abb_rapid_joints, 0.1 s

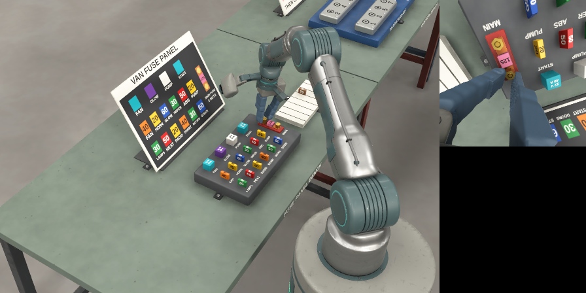R joints 61 58 73 8 50 -13, 376 -583 69, 8 6 -99, 80 59 10, 15. Torso joints 240. Base. Camera 123 967 1346, 18 -72 -67, -97 -25 0
MoveAbsJ [61.4,57.6,72.6,7.5,50.4,-12.8], vmax, fine, tool0;
g_MoveTo 15.0;
Set_torso [239.8];
Set_base [0.0,0.0,0.0];

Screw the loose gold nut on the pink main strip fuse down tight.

MoveAbsJ [61.5,57.5,72.8,7.6,50.4,-12.8], vmax, fine, tool0;
g_MoveTo 22.8;
